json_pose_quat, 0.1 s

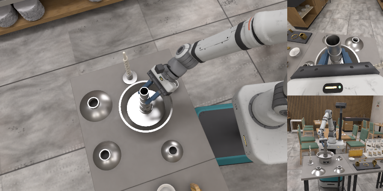R 585 -85 242, 73 37 -58, 46 -89 0, 40. Camera 590 171 999, 0 -33 -95, -99 11 -4
{"arm": {"position": [0.585, -0.085, 0.242], "rotation": [0.108, -0.863, -0.210, -0.447], "gripper": 0.040}}

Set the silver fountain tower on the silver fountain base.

{"arm": {"gripper": 0.063}}
